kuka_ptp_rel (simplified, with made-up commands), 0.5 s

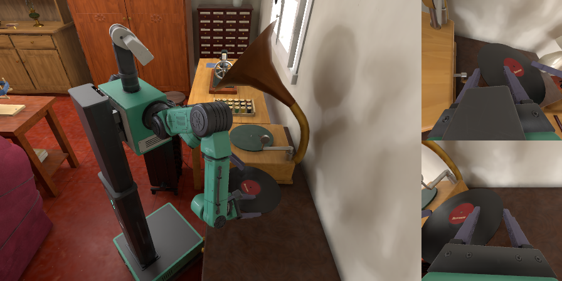R joints -6 126 -100 111 -84 -73 42, 203 -520 929, 84 -26 -48, -45 -83 -34, 55. L joints 50 -7 -99 90 9 -37 84, 322 -347 932, 25 -84 -48, -72 -49 49, 55. Torso joints 770. Camera -271 -815 1657, 52 59 -62, 75 -67 0

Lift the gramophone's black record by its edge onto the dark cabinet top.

R: PTP_REL {A1 -0.10, A2 -3.11, A3 -7.67, A4 -5.56, A5 0.06, A6 -5.93, A7 4.04}
R: GRIP(54.0)
L: PTP_REL {A1 -2.08, A2 -6.65, A3 -1.66, A4 -4.31, A5 -0.22, A6 -0.54, A7 -0.84}
L: GRIP(54.0)
